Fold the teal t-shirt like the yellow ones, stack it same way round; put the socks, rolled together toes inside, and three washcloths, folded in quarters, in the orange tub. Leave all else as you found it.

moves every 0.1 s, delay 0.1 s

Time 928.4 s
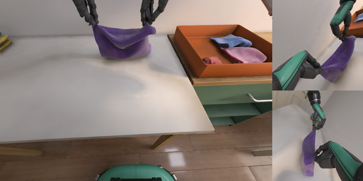C554 R513532355483598506405482527000t516550622i524564626m504545623r487549622l473552610e587525287 L464528350509597523465524409000t515460625i520449626m504448625r487453621l472451609e390495258 E500532

R500512478499495496500e512502494 L501512479496502501500
R500512479499495496500e510502495 L501512479496502501500
R500511480499496497500 L501512479496501502500
R500511480499496497500 L501511480496501502500
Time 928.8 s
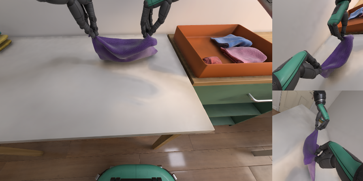C554 R513537347487599504403487521000t516550622i524564626m504545623r487549622l473552610e592527285 L465533342508598518463519409000t515460625i520449626m504448625r487453621l472451609e387496255 E500532

R501510480499496497500 L501511480497501501500
R501510480499497497500 L501511480497500501500
R500510480499497497500 L501510480497500501500
R500509481499497498500 L501509481497501501500e494507495
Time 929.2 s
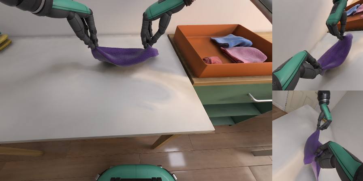C554 R513542337492600502402492516000t516550622i524564626m504545623r487549622l473552610e596529283 L465539332505599513462514409000t515460625i520449626m504448625r487453621l472451609e385498252 E500532

R501509482499497498500 L500509482497501501500
R500508482499497498500 L501508482
R500507483500497497500 L501508483498500501500
R500506484500497498500 L501507484497500501500
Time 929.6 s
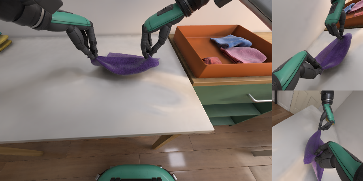C554 R514547329495600501401495511000t516550622i524564626m504545623r487549622l473552610e599531280 L465543324504599510461511409000t515460625i520449626m504448625r487453621l472451609e382501250 E500532

R501507485499498498500 L500506485
R501506486499498498500 L500506485498501501500
R500505486499498498500 L501506486498501501500
R500504487499498498500 L501505488498500501500
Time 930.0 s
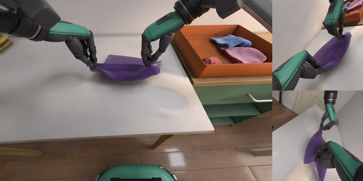C554 R514549323498600501400498508000t516550622i524564626m504545623r487549622l473552610e601532279 L465546317503600507460507409000t515460625i520449626m504448625r487453621l472451609e381502247 E500532

R500504489500498499500e505498497 L501504489498500501500
R500502493 L500502494
hold
hold
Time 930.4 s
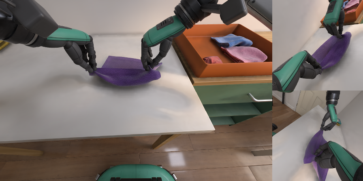C554 R514550319500600500400500506000t516550622i524564626m504545623r487549622l473552610e603532277 L465547314502600505460505408000t515460625i520449626m504448625r487453621l472451609e380503246 E500532

L500500499
R500500500
R500501499 L500500501
R500505495500502499500 L501500504500501500500
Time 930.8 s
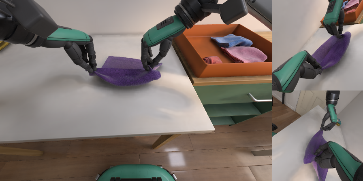C554 R514550319499600500400499506000t516550622i524564626m504545623r487549622l473552610e603532277 L465547314502600505460505408000t515460625i520449626m504448625r487453621l472451609e380503246 E500532

R501509491500504499500 L502501506499502500500
R502510490500505500500 L502502509499503500500
R503509492500505500500 L502502512499503501500
R503506497500505500500 L502502513499504501500
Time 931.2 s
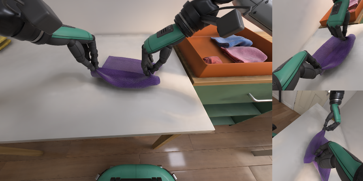C554 R514554316500600500401500511000t516550622i524564626m504545623r487549622l473552610e605533275 L466548316502600504458504410000t515460625i520449626m504448625r487453621l472451609e381502248 E500532

R503504502499506500500 L502503515500504500500
R503502507499506500500 L502503517500505500500
R503501511500506499500 L502503518499506501500
R503500513501505499500 L502503519499505501500
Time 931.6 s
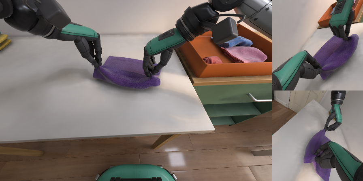C554 R516556317500600499402500520000t516550622i524564626m504545623r487549622l473552610e607533273 L467549324501600502451502413000t515460625i520449626m504448625r487453621l472451609e384500252 E500532

R503500513501504500500 L502504518500504500500
R502500513500503500500 L502504517500504500500
R502500514500503500500 L502503516500504500500
R502500515500503500500 L502503515500503500500
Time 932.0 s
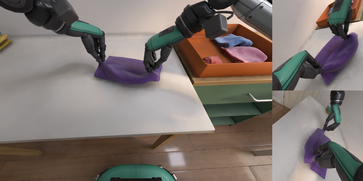C554 R517556323501600500403501526000t516550622i524564626m504545623r487549622l473552610e606533274 L468551331501600500445501417000t515460625i520449626m504448625r487453621l472451609e387499257 E500532

R502500514500503500500 L502504513500503500500
R501500512 L502503511500502500500
R501500509501501500500 L501502509500502500500
R501500505
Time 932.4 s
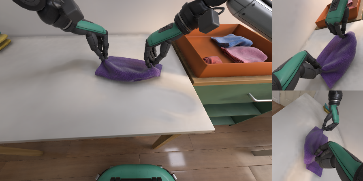C554 R517556329501600499404501529000t516550622i524564626m504545623r487549622l473552610e604533276 L469553337500600500442500419000t515460625i520449626m504448625r487453621l472451609e390499261 E500532

hold
hold
hold
R499495496500499500500 L499496497
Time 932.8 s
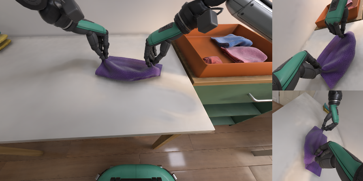C554 R518556330501600500404501529000t516550622i524564626m504545623r487549622l473552610e604534276 L469553337501600500441500419000t515460625i520449626m504448625r487453621l472451609e391499262 E500532

R497490491500497500500 L498493494
R496487487500496500500e501493499 L498491491
R496487485500496500500 L497490489e494502493
R496487484500495500500 L496491487500500501500e493504492
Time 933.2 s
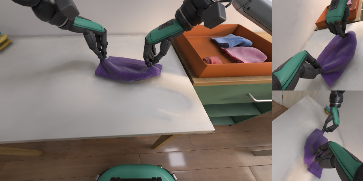C554 R516553326501600500403500525000t516550622i524564626m504545623r487549622l473552610e604533276 L468550335501600500441500419000t515460625i520449626m504448625r487453621l472451609e389499260 E500532

R495489482499494500500 L496494485500500501500
R495491481499494500500 L496494485
R495493480500494500500 L495495483
R494497478500493501500 L495498481
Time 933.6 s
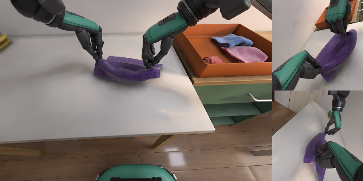C554 R515549319501600500402501518000t516550622i524564626m504545623r487549622l473552610e604531276 L467547329500600501441500419000t515459625i520449626m504448625r487453621l472451609e386500256 E500532

R493500477500492500500 L495501480500501500500
R493503477500491500500e501500498 L495504479500502500500
R493505477499491500500e502501498 L494505479500502500500
R494507479499492500500e501502499 L495506480499502500500
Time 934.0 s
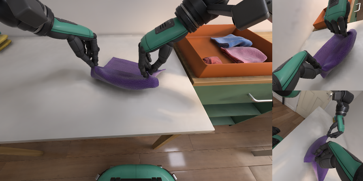C554 R511549308500600500400500505000t516550622i524564626m504545622r487549622l473552610e605532275 L464549320500600501440501420000t515459625i520449626m504448625r487453621l472451609e382503250 E500532

R495508481500493500500 L495509481
R496508484500494500500 L496509484500501500500
R497510486 L497509486
R498511488500498500500 L498510489
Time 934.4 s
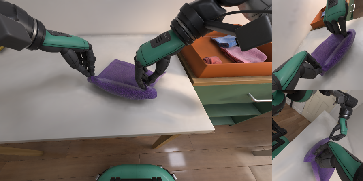C554 R509552301500600500400500496000t516550622i524564626m504545622r487549622l473552610e605533275 L462552313500600501438500421000t515459625i520449626m504448625r487453621l472451609e378508244 E500532

R498509490500498500500 L498509491
R499505495 L499506495
hold
hold
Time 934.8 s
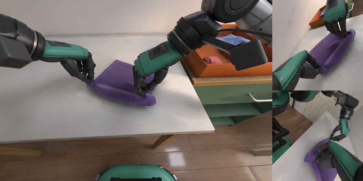C554 R509556297500600500400500494000t516550622i524564626m504545622r487549622l473552610e606534274 L461555309500600501438501421000t515459625i520449626m504448625r487453621l472451609e376511242 E500532

hold
R500500499 L499502498
R499501499 L498505495500501501500
R499502498 L497507493499502500500
R500502498500499500500 L497508493499502500500
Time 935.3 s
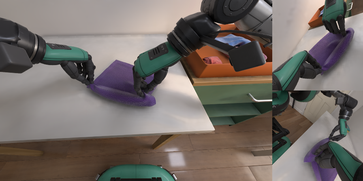C554 R508556297500600500400500494000t516550622i524564626m504545622r487549622l473552610e606535274 L461557308499600500437500422000t515459625i520449626m504448625r487453621l472451609e376512241 E500532

R500502499 L497508493500502500500
R500501499 L498506494
L499503497500501500500
L499501499
